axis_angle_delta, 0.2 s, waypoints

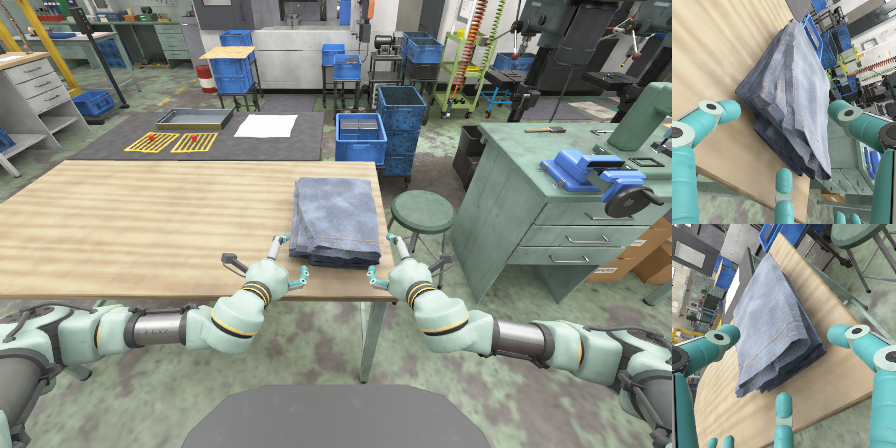R 526 -134 138, 91 18 -39, -38 -8 -92, 88, tips 0 -52 147, 45 26 147, -45 26 147. L 526 123 138, 91 -18 -38, 38 -8 92, 88, tips 0 52 147, 45 -26 147, -45 -26 147. Base. Head 0 43. Camera 108 0 643, 73 0 -68, 0 -100 0

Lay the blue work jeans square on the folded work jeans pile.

right position: -0.4 -1.2 1.2; rotation: -0.18 0.79 0.58 2.6; gripper: 9.8; thumb: 0.0 -0.5 0.0; index: 0.4 0.2 0.0; middle: -0.4 0.2 0.0
left position: -0.3 1.2 1.2; rotation: 0.19 0.79 -0.59 2.6; gripper: 9.8; thumb: 0.0 0.5 0.0; index: 0.4 -0.2 0.0; middle: -0.5 -0.3 0.0
base: 0.0 0.0 0.0
